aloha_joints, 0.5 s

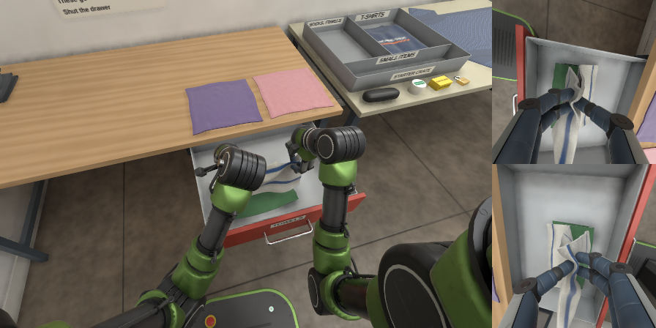R joints 7 3 139 19 -94 162, 485 -231 890, 19 2 -98, -93 -33 -19, 1, tips 0 -8 142, 12 10 145, -12 9 144. L joints -45 14 125 -42 -101 -149, 461 -20 890, 18 8 -98, 97 16 19, 0, tips 0 8 142, 12 -8 145, -12 -8 145. Torso joints 477. Base. Head -10 55. Camera 104 -14 1472, 56 -10 -82, -17 -99 0
[-0.783, 0.241, 2.178, -0.727, -1.760, -2.601, 0.00, 0.000, 0.008, 0.142, 0.012, -0.008, 0.145, -0.012, -0.008, 0.145, 0.125, 0.060, 2.431, 0.324, -1.644, 2.834, 0.01, 0.000, -0.008, 0.142, 0.012, 0.010, 0.145, -0.012, 0.009, 0.144, 0.477, 0.000, 0.000, 0.000, -0.173, 0.959]

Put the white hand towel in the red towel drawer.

[-0.836, 0.172, 2.194, -0.741, -1.777, -2.545, 0.00, 0.000, -0.009, 0.133, 0.012, 0.006, 0.138, -0.012, 0.006, 0.138, 0.147, -0.045, 2.466, 0.334, -1.619, 2.805, 0.00, 0.000, 0.008, 0.133, 0.012, -0.003, 0.138, -0.012, -0.005, 0.138, 0.477, 0.000, 0.000, 0.000, -0.172, 0.961]
